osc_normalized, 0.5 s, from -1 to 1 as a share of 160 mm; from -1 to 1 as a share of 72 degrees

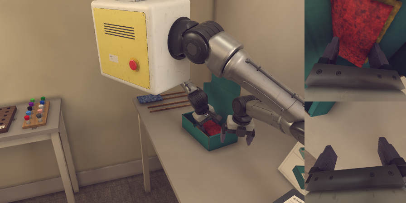R 250 -250 922, 7 20 -98, 64 -76 -11, 94. L 370 -38 848, 36 -14 -92, -87 32 -39, 66. Base. Camera -615 -711 1565, 61 66 -44, 72 -69 -6

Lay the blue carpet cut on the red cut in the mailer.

[0.000, 0.000, 0.000, 0.000, 0.000, 0.000, -0.99, -0.021, 0.006, 0.361, 0.060, 0.159, 0.000, -0.27, 0.000, 0.000, 0.000]
